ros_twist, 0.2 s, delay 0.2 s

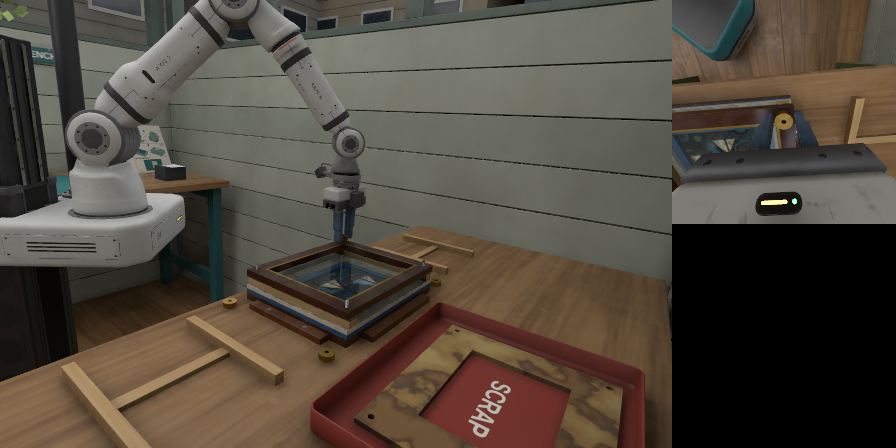R 590 15 81, 1 1 -100, 70 71 1, 31. Base. Camera 466 -892 351, 11 96 -26, 99 -10 5

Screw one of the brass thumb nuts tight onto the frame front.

twist: {linear: {x: -0.001, y: -0.002, z: 0.000}, angular: {x: 0.01, y: 0.02, z: -2.22}}
gripper: {position: 0.020}
cmd_vel: {linear: {x: 0.000, y: 0.000}, angular: {z: 0.00}}
